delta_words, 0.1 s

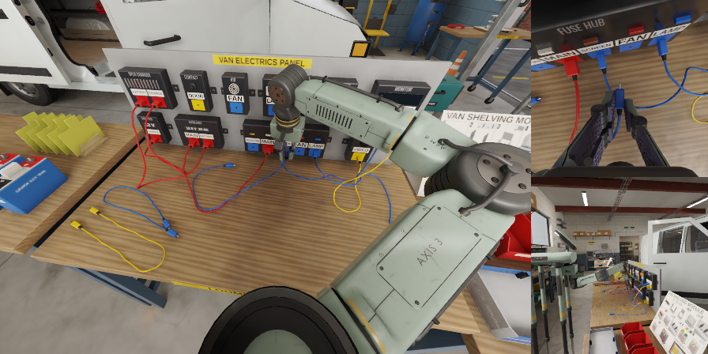R 71 407 500, 9 97 24, 93 1 -36, 13. Base. Head 8 46. Camera 531, 0 72 70, 100 0 0

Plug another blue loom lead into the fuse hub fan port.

R right 39 down 14 away 11 ccw 10 close 13 B500500500
